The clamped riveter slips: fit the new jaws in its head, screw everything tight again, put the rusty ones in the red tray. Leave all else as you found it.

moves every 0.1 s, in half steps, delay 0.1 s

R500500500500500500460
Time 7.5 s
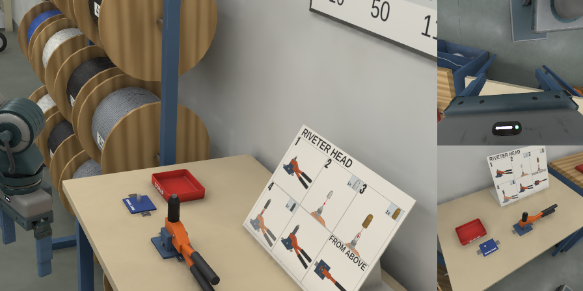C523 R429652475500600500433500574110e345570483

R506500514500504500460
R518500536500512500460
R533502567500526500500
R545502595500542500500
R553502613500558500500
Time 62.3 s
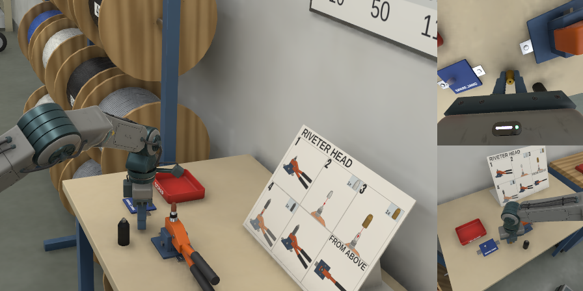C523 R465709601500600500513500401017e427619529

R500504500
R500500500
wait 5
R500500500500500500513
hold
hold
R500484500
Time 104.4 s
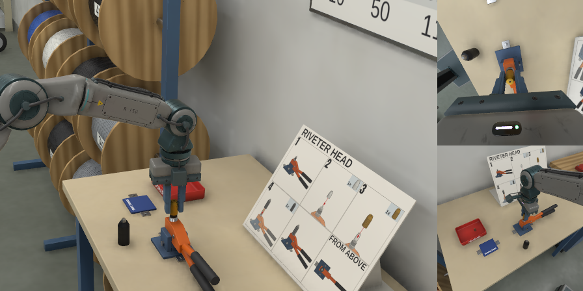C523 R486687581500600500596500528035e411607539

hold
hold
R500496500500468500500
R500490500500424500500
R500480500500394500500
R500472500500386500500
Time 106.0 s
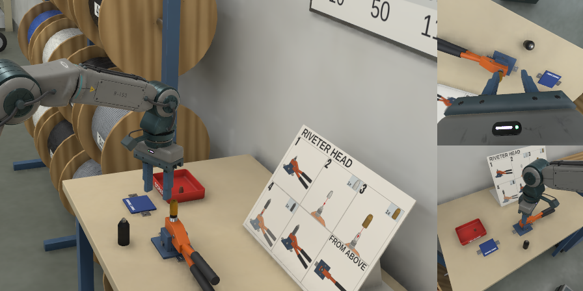C523 R474677582500600500415500553048e410597525

R448522503500386500500
R449526504500386500500
R453530503499386501500
R462534502499386501500
R473534502500386500500
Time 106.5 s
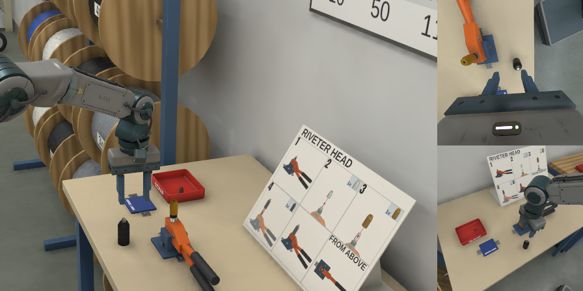C523 R461683583500600500411500455048e410593519

R480532501501386501500
R489526500501386501500
R494520500500386500500
R497512500500418500500
R500506500500462500500
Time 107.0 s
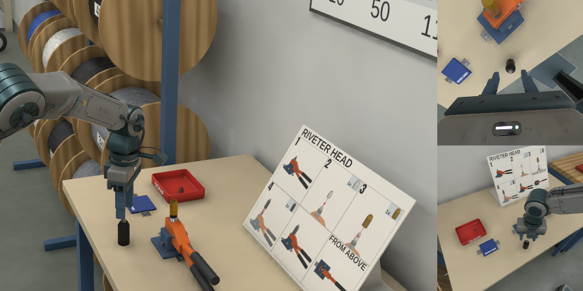C523 R456690583500600500492500400048e416597514

hold
hold
R499518499
R500538497
R500554500
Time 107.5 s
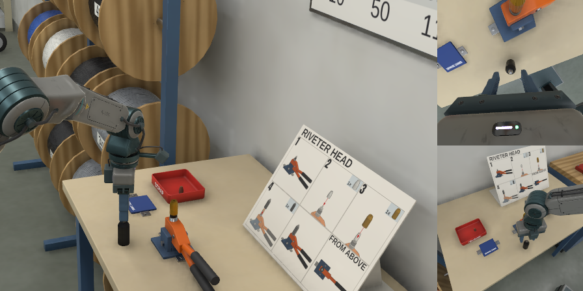C523 R456692583500600500508500400048e417598514

R500558500
R500556500
R500548500
R500530500
hold
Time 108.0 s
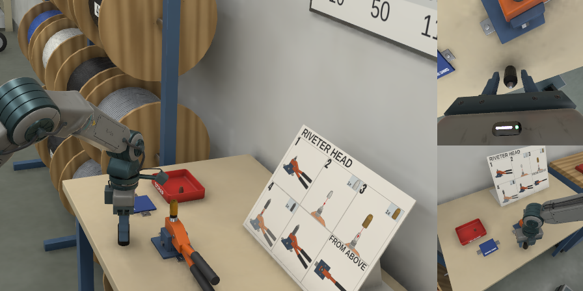C523 R456706583500600500508500400048e421603516

hold
hold
R500500500500500500460
R500500500500500500460
R500500500500500500464
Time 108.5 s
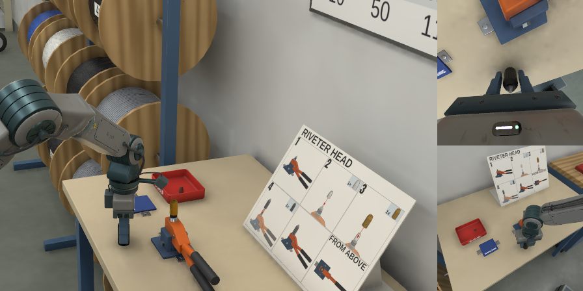C523 R456707583500600500508500400026e422604517

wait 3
R500480500
R501456499500502500500
R508424500500504500500
R518404498500506500500e484474479
R532394498500506500500
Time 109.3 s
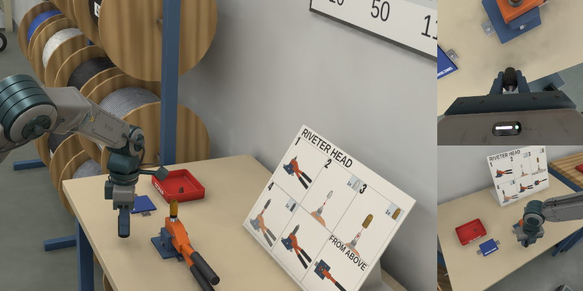C523 R457699583500600500507500400026e419601515

R548398496500508500500
R568410495500510500500
R585424495500510500500
R593448495500508500500
R592472496500506500500
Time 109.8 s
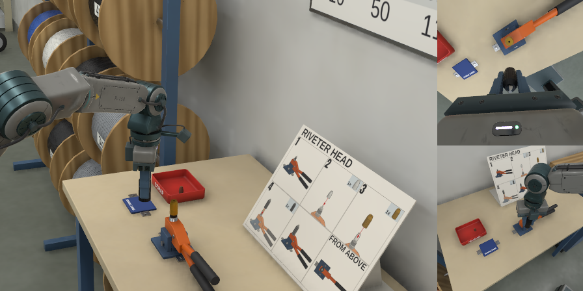C523 R471675582500600500499500400026e419600513

R566500497500504500500
R538518498499504499500
R514518497
hold
R500500500
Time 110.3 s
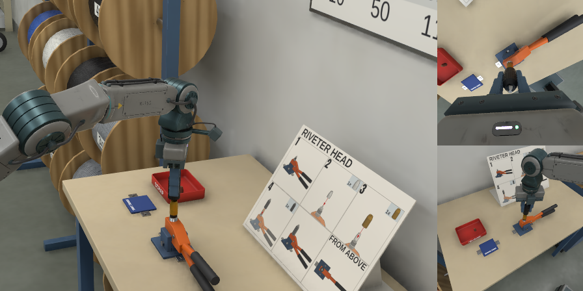C523 R486674581500600500495500400026e426609518

hold
R500502500
R500516500
R500530500
R500540500
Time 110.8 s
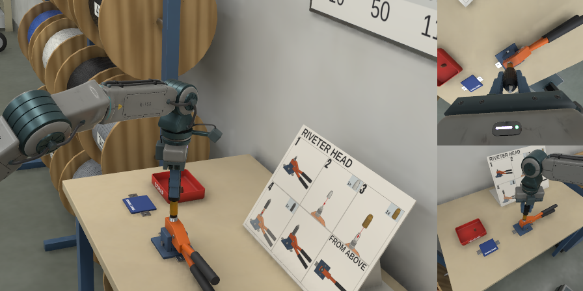C523 R486675581500600500495500400026e426609518

R500542500
R500538500
R500534500
R500526500
R499520499
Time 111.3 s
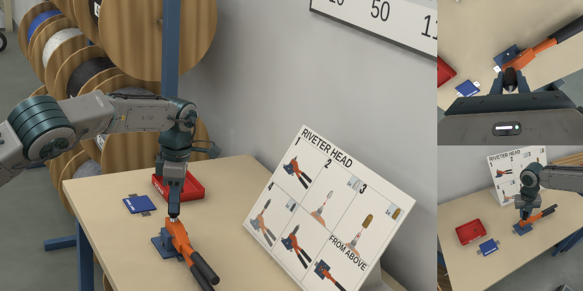C523 R486685581500600500495500400026e427611518

hold
R500502500
hold
hold
R500502500500520500500
R500502500500558500500
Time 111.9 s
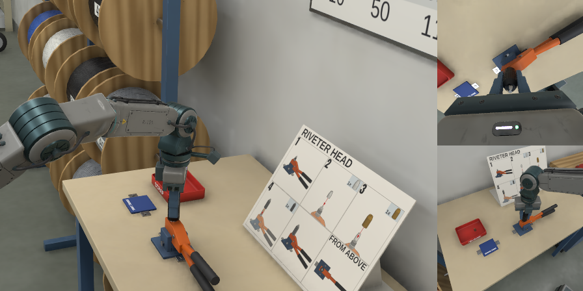C523 R486688581500600500494500400026e428612518

R500502500500588500500
R500504500500600500500
R500504500500600500500
R501504501500600500500
R501502501500600500500
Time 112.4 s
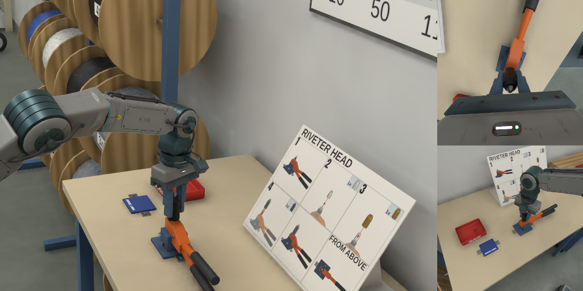C523 R486688581500600500425500434026e425610521

R501504501500600500500
R501504501500600500500
R501504501500600500500
R503502503500600500500
R503502503500598500500
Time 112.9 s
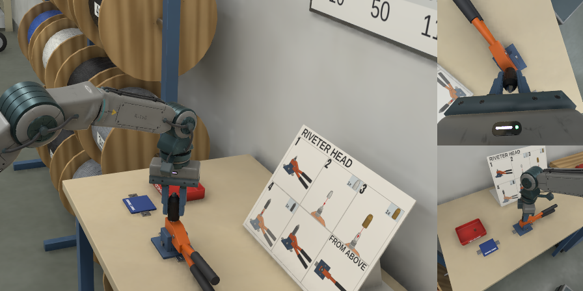C523 R486688580500600500401500517026e421608525

R503504503500598500500
R503502503500600500500
R504504501500600500500
R504504501500600500500
R504502501500600500500
